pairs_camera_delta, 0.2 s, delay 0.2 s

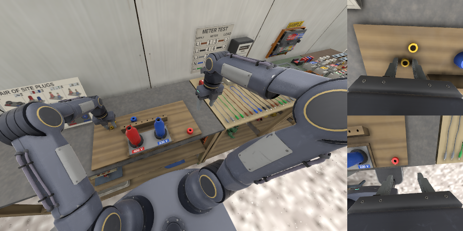R 158 -51 586, 0 62 78, 94 -27 21, 63. L -412 74 762, 0 62 78, 96 -23 18, 36. Base. Camera 677, 0 -62 -78

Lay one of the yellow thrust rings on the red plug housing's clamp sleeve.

R: position x=+0 y=+0 z=+0 | L: position x=+0 y=+0 z=+0 rotation rx=+0.1 ry=+0.0 rz=+0.0 grip=-36 | base forward=+0 left=+0 turn_left=+0.0
